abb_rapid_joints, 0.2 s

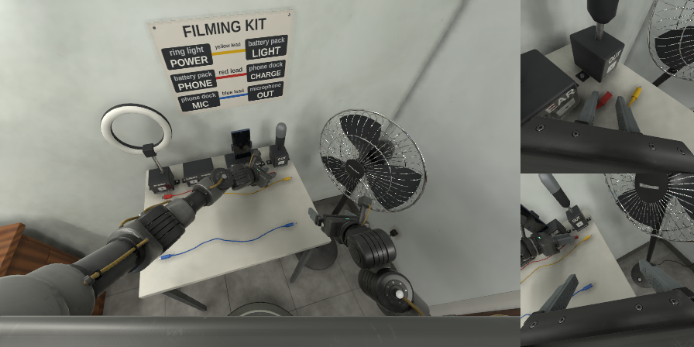R joints -9 26 -32 134 25 -67 -160, 433 -218 138, 74 11 -66, 1 -99 -15, 110. L joints 39 2 -48 50 -21 -18 -152, 677 -40 30, 57 -56 -61, -70 -71 0, 32. Torso joints 902. Base. Head 0 52. Camera 125 -1 740, 61 0 -79, 0 -100 0
T_ROB_R: MoveAbsJ [-9.4,25.9,-31.9,133.5,25.2,-67.2,-160.5], vmax, fine, tool0;
T_ROB_R: g_MoveTo 110.0;
T_ROB_L: MoveAbsJ [38.8,1.6,-48.0,49.9,-21.2,-18.4,-151.6], vmax, fine, tool0;
T_ROB_L: g_MoveTo 32.1;
Set_torso [901.8];
Set_base [0.0,0.0,0.0];
Set_head [0.0,52.3];

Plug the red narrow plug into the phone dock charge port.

T_ROB_R: MoveAbsJ [-9.5,25.9,-31.9,133.6,25.3,-67.2,-160.6], vmax, fine, tool0;
T_ROB_L: MoveAbsJ [41.0,-0.6,-50.4,42.9,-19.5,-14.0,-151.4], vmax, fine, tool0;
Set_base [-0.1,0.0,0.0];
